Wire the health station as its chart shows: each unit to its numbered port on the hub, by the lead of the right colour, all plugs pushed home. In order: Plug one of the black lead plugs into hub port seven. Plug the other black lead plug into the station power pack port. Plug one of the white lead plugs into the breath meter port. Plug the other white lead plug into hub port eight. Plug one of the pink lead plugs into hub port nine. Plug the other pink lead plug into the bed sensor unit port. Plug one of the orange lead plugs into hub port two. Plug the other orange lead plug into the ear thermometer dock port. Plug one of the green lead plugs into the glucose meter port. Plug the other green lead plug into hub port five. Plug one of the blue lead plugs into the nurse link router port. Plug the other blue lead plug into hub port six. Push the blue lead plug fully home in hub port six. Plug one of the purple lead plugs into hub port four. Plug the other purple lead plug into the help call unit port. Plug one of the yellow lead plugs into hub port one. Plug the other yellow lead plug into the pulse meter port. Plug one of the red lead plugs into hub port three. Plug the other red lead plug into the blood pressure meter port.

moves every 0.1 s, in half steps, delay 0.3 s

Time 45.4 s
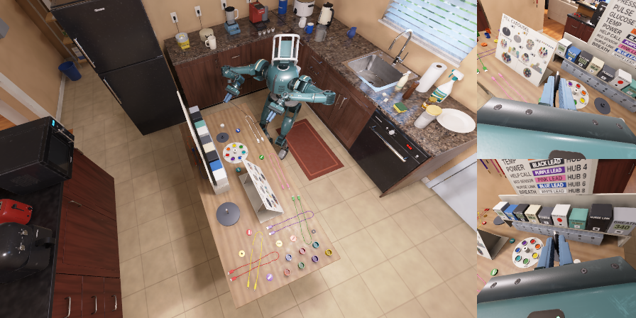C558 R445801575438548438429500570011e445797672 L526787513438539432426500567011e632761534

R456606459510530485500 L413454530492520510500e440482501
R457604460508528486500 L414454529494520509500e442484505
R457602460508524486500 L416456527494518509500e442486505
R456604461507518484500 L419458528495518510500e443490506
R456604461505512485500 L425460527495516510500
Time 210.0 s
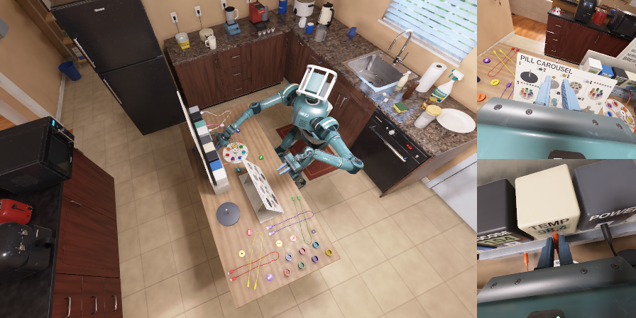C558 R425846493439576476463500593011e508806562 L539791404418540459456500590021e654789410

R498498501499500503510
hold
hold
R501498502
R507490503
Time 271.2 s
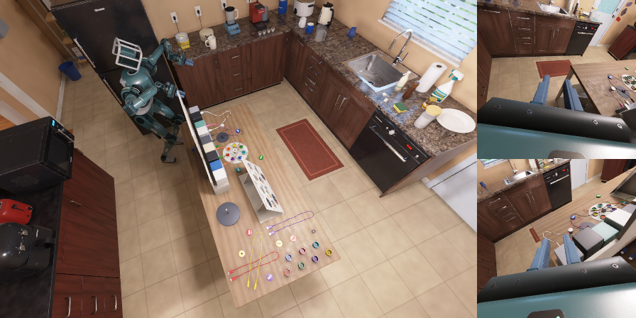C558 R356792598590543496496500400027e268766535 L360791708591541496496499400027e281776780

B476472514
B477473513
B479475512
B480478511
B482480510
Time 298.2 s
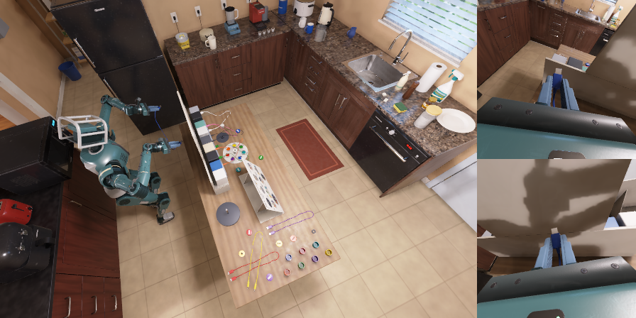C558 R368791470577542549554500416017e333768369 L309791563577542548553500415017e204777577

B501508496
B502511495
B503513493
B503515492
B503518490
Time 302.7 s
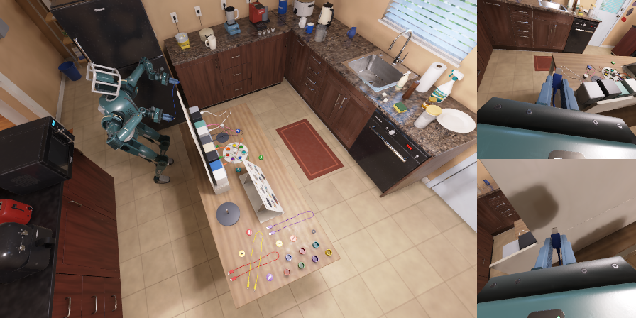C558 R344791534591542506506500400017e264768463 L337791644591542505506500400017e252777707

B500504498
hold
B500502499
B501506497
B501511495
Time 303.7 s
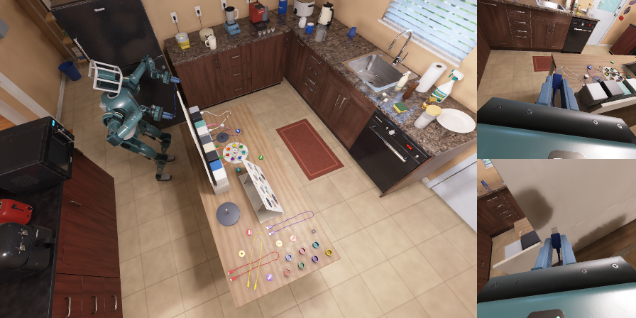C558 R343791539591542503503500400017e260768470 L339791649591542502503500400017e256777715

B501530486
B502532484
B502534483
B501535483
B501536483
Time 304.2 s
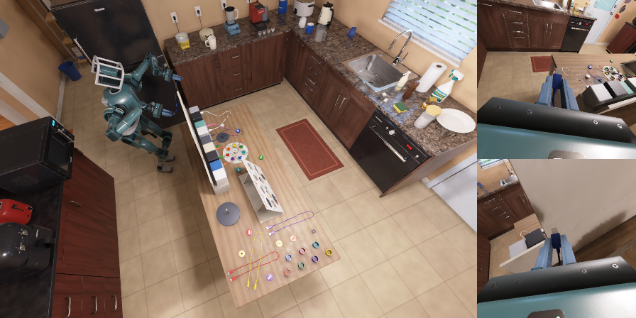C558 R340791547591542498498500400017e254768483 L342791657591542498498500400017e264777728

B502537482
B502538481
B502538481
B501537482
B501535483
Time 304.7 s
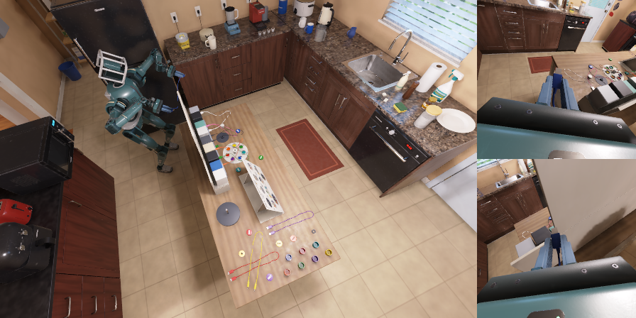C558 R338791558590542492491500400017e247768501 L347791668590542492491500400017e274777744

B502534483
B502533484
B501531485
B501528486
B501525488
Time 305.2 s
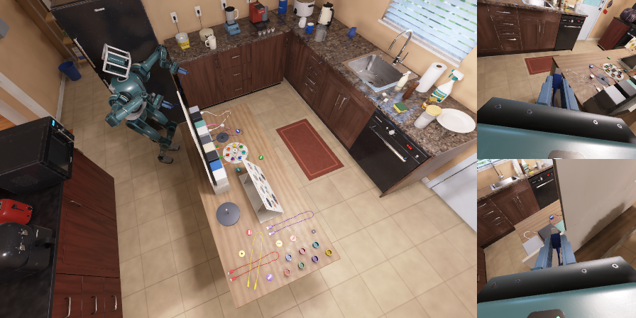C558 R336791569590542486484500401017e242768518 L353791678590542485484500401017e285777759

B501522489
B501519490
B500516492
B500512495
B500508496
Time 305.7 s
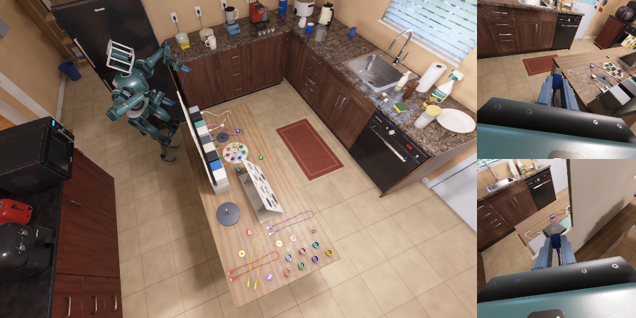C558 R335791578589542481479500402017e239768530 L358791685589542481479500402017e293777769

hold
B501502499
B503503500
B507505500
B511508500
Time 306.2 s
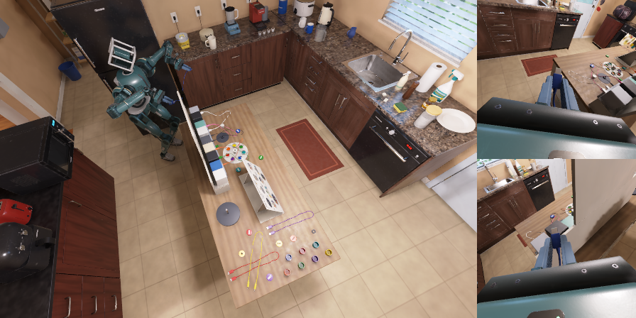C558 R335791580588542480478500403017e238768534 L359791688588542479477500403017e295777772

B514511500
B517513500
B521516500
B524518500
B527520500
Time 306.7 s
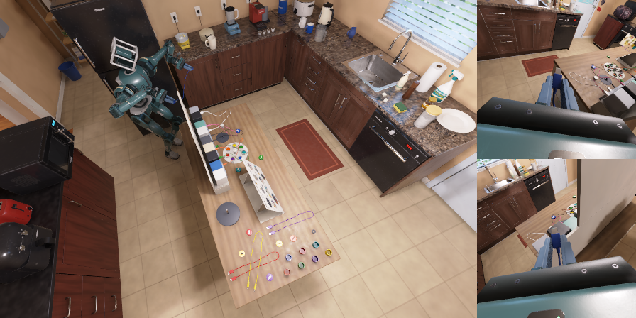C558 R341791583589542480478500403017e245768537 L365791690588542479477500403017e302777775

B531523500
B533525500
B536527500
B538528500
B540530500
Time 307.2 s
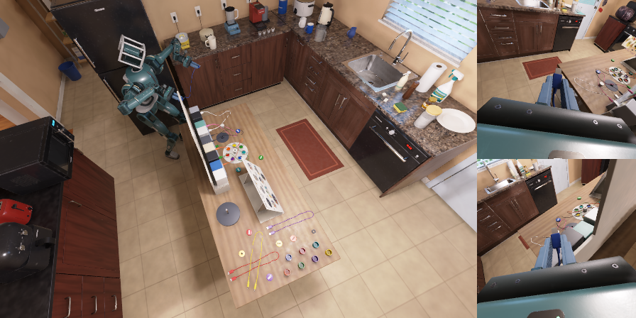C558 R358791591589542480478500403017e263768545 L382791698589542479477500403017e320777783

B543532500
B545534500
B546534500
B548536500
B550537500
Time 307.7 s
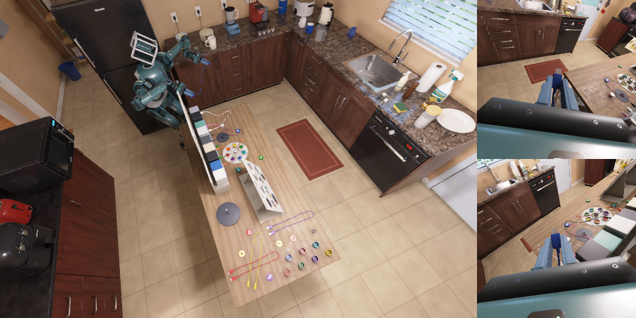C558 R384791602589542480478500403017e289768557 L408791709588542479477500403017e347777795

B551538500
B551538500
B552539500
B552538500
B552538500
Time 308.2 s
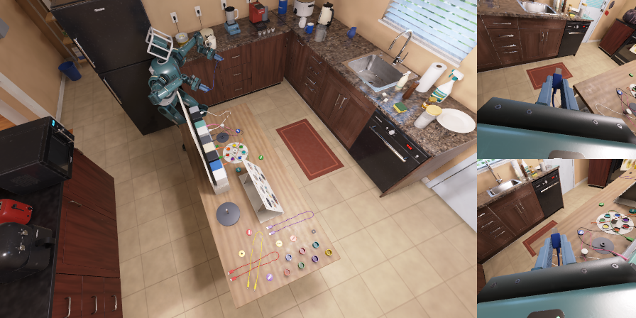C558 R415791616588542480478500403017e321768571 L439791723588542479477500403017e379777809

B551539500
B551539500
B551538500
B551538500
B550537500
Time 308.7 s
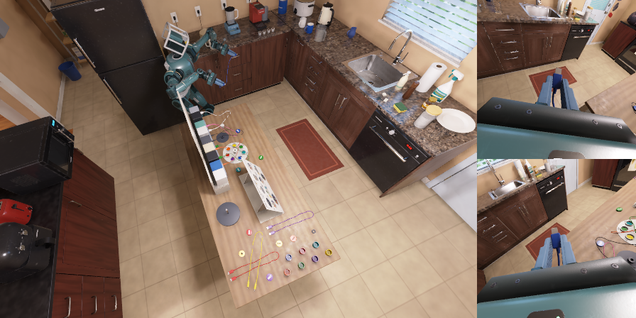C558 R448791631588542480478500403017e354768586 L472791738588542479477500403017e411777824

B548535500
B546534499
B544533499
B543532500
B540530501
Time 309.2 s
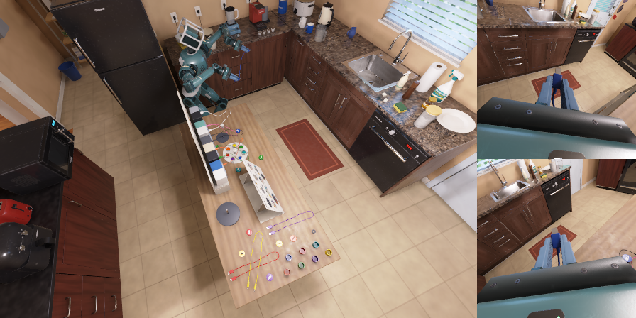C558 R479791644588542480478500403017e385768599 L504791752588542479477500403017e443777837

B538528500
B535526500
B532525500
B530523500
B527520500
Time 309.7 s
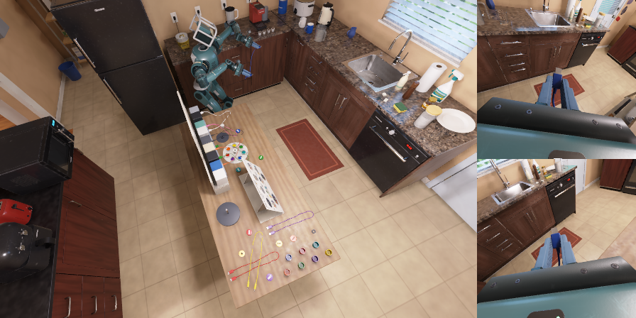C558 R505791656588542480478500403017e410768610 L530791763588542479477500403017e468777848

B523517500
B520515500
B517512500
B513510500
B510507500
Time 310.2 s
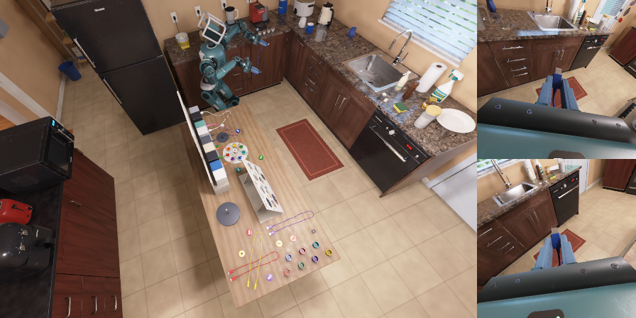C558 R523791664588542480478500403017e427768618 L547791771588542479477500403017e484777856

B506505500
B503502500
B503502496
B506505489
B512509481
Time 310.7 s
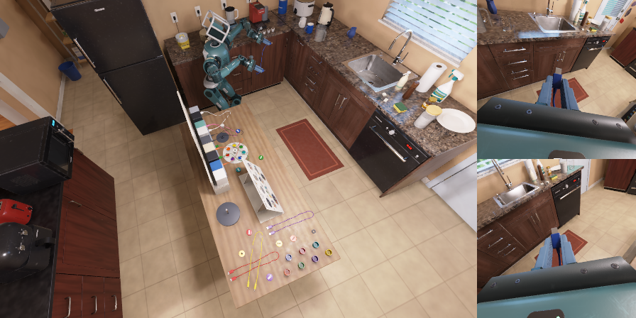C558 R529791666588542480478500403017e432768620 L554791774588542479477500403017e490777858

B518513473
B523516465
B528520457
B531523450
B535525444
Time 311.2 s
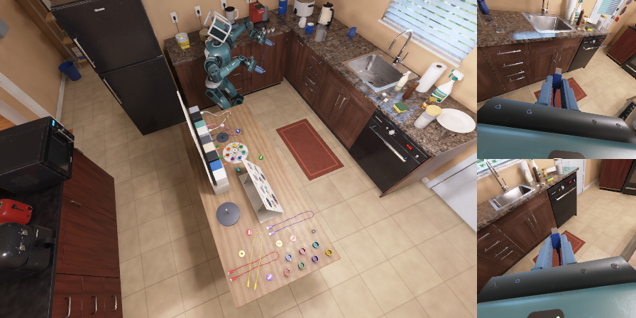C558 R530791662587542474471500404017e430768622 L562791767587542473471500404017e507777855

B540527438
B543529433
B546531429
B548532426
B550533423
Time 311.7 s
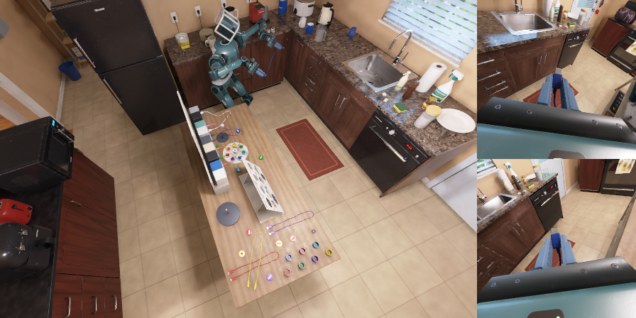C558 R531791647579542456451500413017e425768630 L585791743579542456451500413017e552777839

B550533422
B550533422
B551534422
B550533424
B547532427
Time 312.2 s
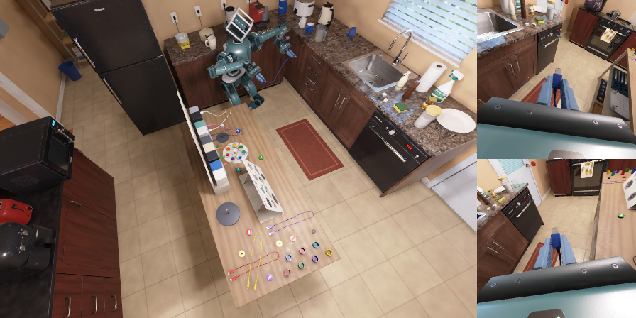C558 R528791626563542435428500431017e421768641 L607791702563542434428500431017e604777803

B546531429
B542529434
B539527438
B535524445
B532522450
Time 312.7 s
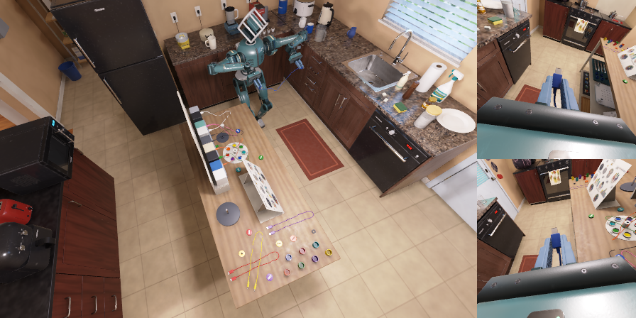C558 R519791607542542419411500454017e420768652 L616791658542542419411500454017e642777757

B527519458
B522516465
B516512474
B511508481
B506505489
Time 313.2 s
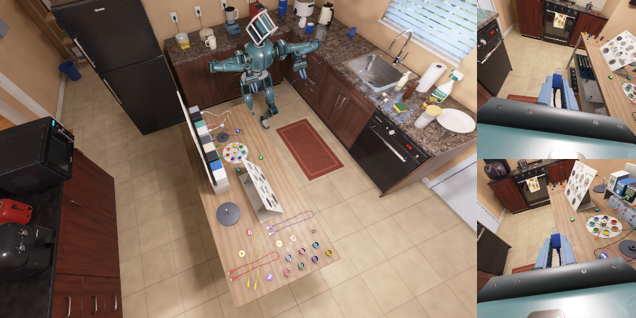C558 R510791596526542413404500472017e422768659 L615791627525542413404500472017e658777722

hold
hold
hold
hold
hold
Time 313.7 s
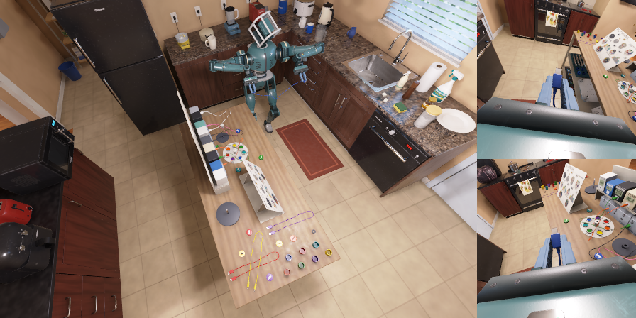C558 R507791594521542412403500477017e422768661 L614791620521542412403500477017e661777715

hold
hold
hold
hold
B501501497
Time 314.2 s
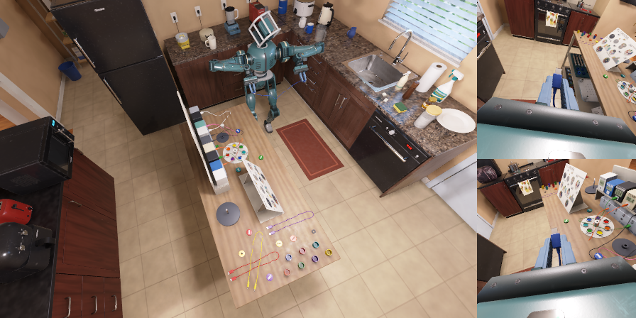C558 R507791594521542412403500477017e422768661 L614791620521542412403500477017e661777715

B503504492
B506508486
B509511479
B511514473
B514516467
B517519461
B519522457
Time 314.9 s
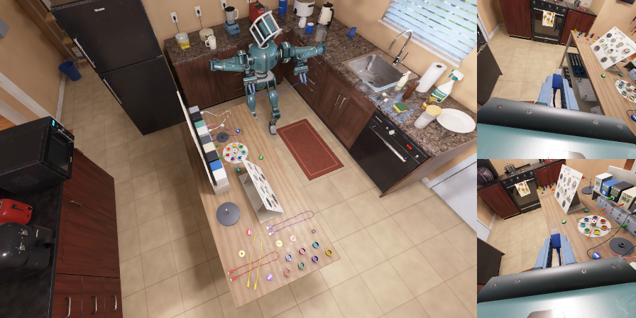C558 R504791594517542411402500482017e423768665 L612791614516542411402500482017e665777704

B520524452
B523526446
B525528442
B527530439
B528532435
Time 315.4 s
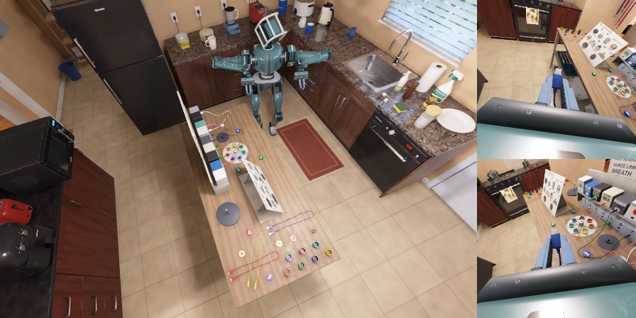C558 R495791592502542409400500498017e426768677 L604791594501542409400500498017e671777673

B529533432
B531534430
B532535427
B532536425
B533536425
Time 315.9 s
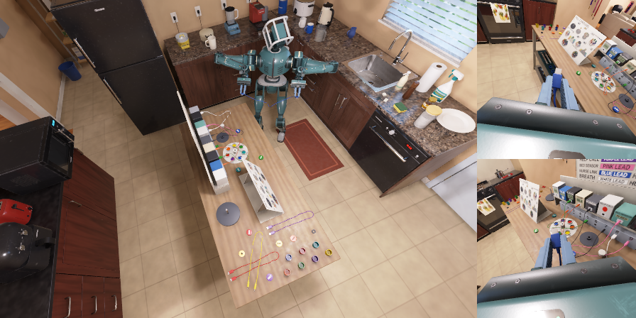C558 R480791593479542412403500523017e435768692 L587791568479542412403500523017e671777626

B533536426
B533537425
B532536426
B531535428
B531534430
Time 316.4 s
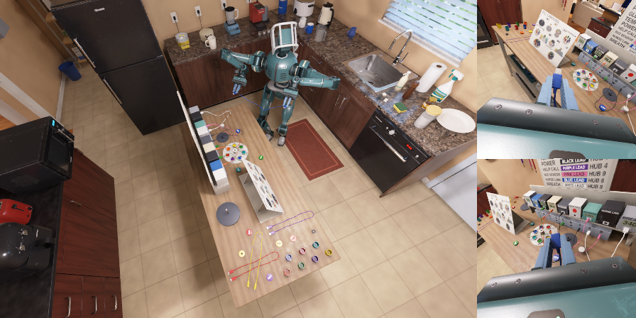C558 R464791598455542421413500550017e450768706 L559791544455542421413500550017e657777575

B530533432
B528532435
B527531437
B525529441
B523526446
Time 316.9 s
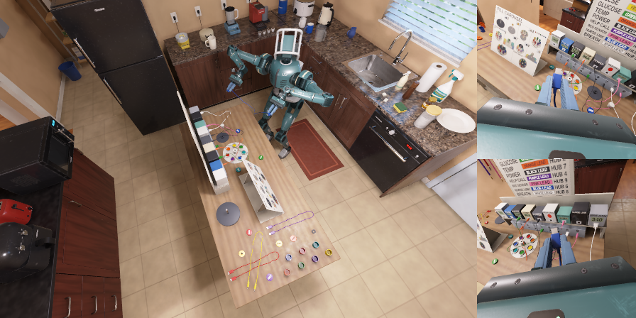C558 R451791607435542436430500571017e466768715 L528791529435542437430500572017e631777533

B521524451
B520522455
B517520461
B514518465
B512514471
